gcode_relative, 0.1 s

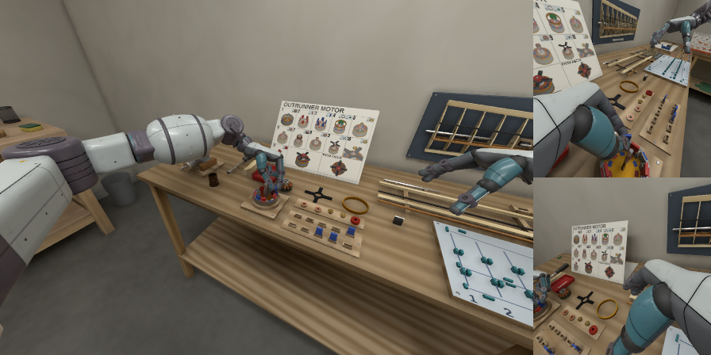R 773 -146 177, -18 65 -74, 97 26 -1, 119, tips 21 -14 152, 30 130 154, 6 130 155. L 743 278 64, -46 -47 -75, -73 68 2, 0, tips 21 -49 153, 25 -69 155, 9 -56 78. Base. Head 29 32. Camera 252 43 442, 74 40 -54, 48 -88 0

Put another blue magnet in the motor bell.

T2 G91 G1 X-0.2 Y0.1 Z-2.4
